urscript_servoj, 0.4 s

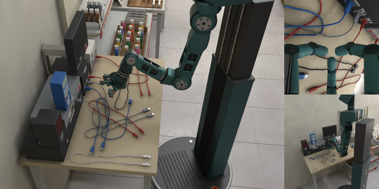R joints 22 3 117 18 -96 84, 453 -168 79, 29 -51 -81, -40 -83 38, 17, tips 0 -17 136, 14 8 136, -14 8 136. Torso joints 715. Base. Camera 654 1071 1220, -21 -69 -69, -96 28 1
servoj([0.3767, 0.0562, 2.0452, 0.3216, -1.6681, 1.4740])
rq_move(226)
set_thumb([0.000, -0.017, 0.136])
set_index([0.014, 0.008, 0.136])
set_middle([-0.014, 0.008, 0.136])
set_torso([0.715])
set_base([0.000, 0.000, 0.0000])

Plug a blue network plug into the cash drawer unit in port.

servoj([0.1531, -0.0011, 2.1126, 0.0280, -1.6004, 2.1291])
set_index([0.014, 0.009, 0.136])
set_middle([-0.015, 0.008, 0.136])
set_base([0.000, 0.000, -0.0001])
